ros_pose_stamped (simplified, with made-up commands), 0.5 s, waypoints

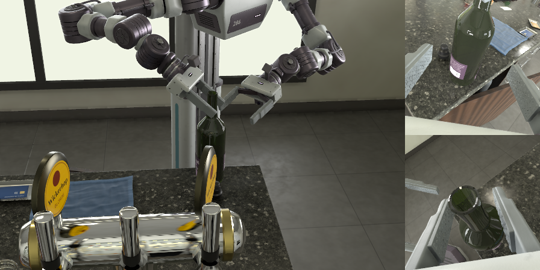R 409 -433 229, 75 34 -57, 41 -91 0, 52. L 385 -324 169, 7 -96 -27, -100 -7 0, 104. Camera 1294 -1376 938, -60 60 -52, 70 71 2
right_pose: {position: {x: 0.4090, y: -0.4326, z: 0.2285}, orientation: {x: -0.867, y: -0.184, z: -0.452, w: 0.097}}
right_gripper: {position: 0.0522}
left_pose: {position: {x: 0.3850, y: -0.3241, z: 0.1687}, orientation: {x: 0.582, y: -0.546, z: 0.442, w: 0.410}}
left_gripper: {position: 0.1040}

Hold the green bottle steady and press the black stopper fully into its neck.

right_pose: {position: {x: 0.3879, y: -0.4470, z: 0.2335}, orientation: {x: -0.869, y: -0.178, z: -0.452, w: 0.093}}
left_pose: {position: {x: 0.3865, y: -0.3397, z: 0.1647}, orientation: {x: 0.581, y: -0.545, z: 0.442, w: 0.412}}
